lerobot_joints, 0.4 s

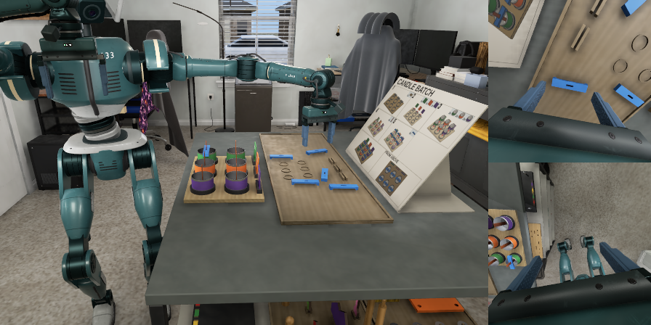R joints 120 13 -91 85 -61 97 -106, 416 1 275, 0 0 -100, 0 -100 0, 110. L joints 59 86 -61 55 -91 88 -30, 335 710 51, 0 1 -100, 2 -100 -1, 88. Torso joints 368. Base. Camera 1312 128 430, -88 28 -38, 31 95 0
{"right_j1.pos": 119.8, "right_j2.pos": 12.9, "right_j3.pos": -91.5, "right_j4.pos": 85.1, "right_j5.pos": -61.3, "right_j6.pos": 97.4, "right_j7.pos": -106.3, "right_grip.pos": 100, "left_j1.pos": 59.3, "left_j2.pos": 85.9, "left_j3.pos": -60.5, "left_j4.pos": 55.4, "left_j5.pos": -91.5, "left_j6.pos": 87.8, "left_j7.pos": -29.6, "left_grip.pos": 80, "t1.pos": 367.7, "forward.pos": 0.0, "left.pos": 0.0, "turn_left.pos": 0.0}

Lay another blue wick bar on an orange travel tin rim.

{"right_j1.pos": 119.8, "right_j2.pos": 12.9, "right_j3.pos": -91.5, "right_j4.pos": 85.1, "right_j5.pos": -61.3, "right_j6.pos": 97.4, "right_j7.pos": -106.3, "right_grip.pos": 100, "left_j1.pos": 58.2, "left_j2.pos": 86.0, "left_j3.pos": -61.1, "left_j4.pos": 55.9, "left_j5.pos": -90.7, "left_j6.pos": 86.3, "left_j7.pos": -29.2, "left_grip.pos": 80, "t1.pos": 367.7, "forward.pos": 0.1, "left.pos": 0.0, "turn_left.pos": 0.0}
